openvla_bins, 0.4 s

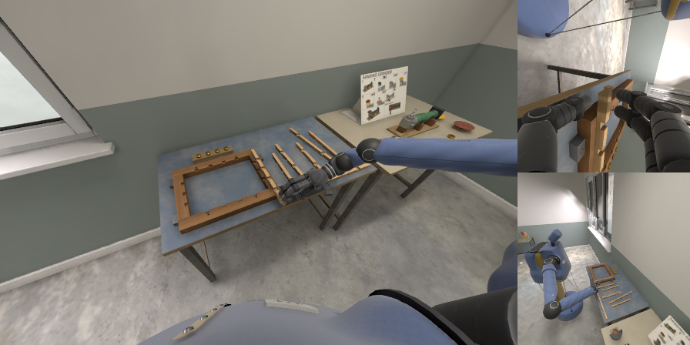R 117 101 706, -83 54 12, -42 -46 -79, 36, tips 0 -30 176, 15 29 178, -15 29 178. Base. Head -5 47. Camera 643, 0 -68 -74

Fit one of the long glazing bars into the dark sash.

144 112 122 128 128 128 61 128 128 128 128 128 128 128 128 128 128 128 128 128 128
